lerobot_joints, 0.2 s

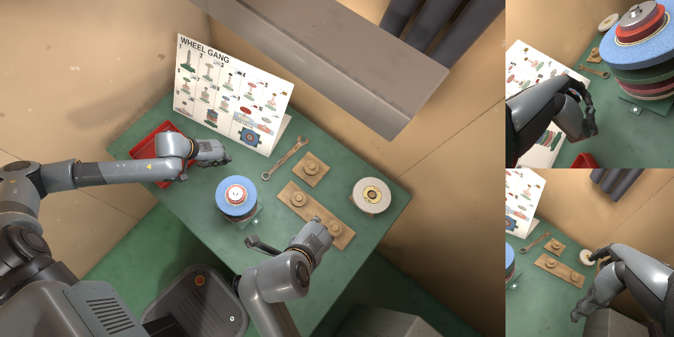R joints 29 42 -41 134 21 -99 63, 494 -98 311, 1 1 -100, 100 0 1, 71, tips 17 -13 122, 29 105 124, 6 44 75, -13 40 66. L joints 1 58 -31 112 38 -44 18, 507 273 101, -1 1 -100, -92 40 1, 6, tips 17 -29 108, 25 -60 109, 6 -45 64, -14 -43 57. Torso joints 811. Base. Camera 352 -91 1076, 22 26 -94, 72 -69 -2
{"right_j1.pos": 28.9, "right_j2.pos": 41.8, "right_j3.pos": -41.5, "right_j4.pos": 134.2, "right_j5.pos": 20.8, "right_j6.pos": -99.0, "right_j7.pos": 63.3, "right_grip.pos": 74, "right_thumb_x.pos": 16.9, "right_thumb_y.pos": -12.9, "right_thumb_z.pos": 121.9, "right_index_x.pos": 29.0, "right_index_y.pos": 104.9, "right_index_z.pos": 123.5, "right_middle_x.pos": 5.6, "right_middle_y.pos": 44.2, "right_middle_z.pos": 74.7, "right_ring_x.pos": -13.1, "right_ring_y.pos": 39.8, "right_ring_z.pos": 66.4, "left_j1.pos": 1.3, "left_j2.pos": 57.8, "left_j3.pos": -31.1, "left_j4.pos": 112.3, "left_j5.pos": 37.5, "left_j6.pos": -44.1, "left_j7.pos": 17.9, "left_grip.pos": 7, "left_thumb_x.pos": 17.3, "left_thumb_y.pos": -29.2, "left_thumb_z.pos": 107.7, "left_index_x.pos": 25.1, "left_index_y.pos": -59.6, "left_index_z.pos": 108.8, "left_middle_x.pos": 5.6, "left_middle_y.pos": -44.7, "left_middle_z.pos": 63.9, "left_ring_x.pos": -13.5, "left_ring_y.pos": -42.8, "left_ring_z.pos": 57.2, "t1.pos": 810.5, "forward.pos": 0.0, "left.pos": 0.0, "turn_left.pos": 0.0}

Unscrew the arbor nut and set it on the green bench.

{"right_j1.pos": 28.9, "right_j2.pos": 41.8, "right_j3.pos": -41.5, "right_j4.pos": 134.2, "right_j5.pos": 20.8, "right_j6.pos": -99.0, "right_j7.pos": 63.3, "right_grip.pos": 74, "right_thumb_x.pos": 16.8, "right_thumb_y.pos": -12.7, "right_thumb_z.pos": 121.9, "right_index_x.pos": 29.1, "right_index_y.pos": 104.9, "right_index_z.pos": 123.5, "right_middle_x.pos": 5.6, "right_middle_y.pos": 44.2, "right_middle_z.pos": 74.6, "right_ring_x.pos": -13.0, "right_ring_y.pos": 39.8, "right_ring_z.pos": 66.3, "left_j1.pos": 2.5, "left_j2.pos": 56.0, "left_j3.pos": -34.0, "left_j4.pos": 106.3, "left_j5.pos": 39.0, "left_j6.pos": -39.3, "left_j7.pos": 13.1, "left_grip.pos": 0, "left_thumb_x.pos": 18.4, "left_thumb_y.pos": -33.7, "left_thumb_z.pos": 105.9, "left_index_x.pos": 25.1, "left_index_y.pos": -54.0, "left_index_z.pos": 105.9, "left_middle_x.pos": 5.6, "left_middle_y.pos": -44.7, "left_middle_z.pos": 63.8, "left_ring_x.pos": -13.5, "left_ring_y.pos": -43.0, "left_ring_z.pos": 56.9, "t1.pos": 810.5, "forward.pos": -0.1, "left.pos": 0.0, "turn_left.pos": 0.0}
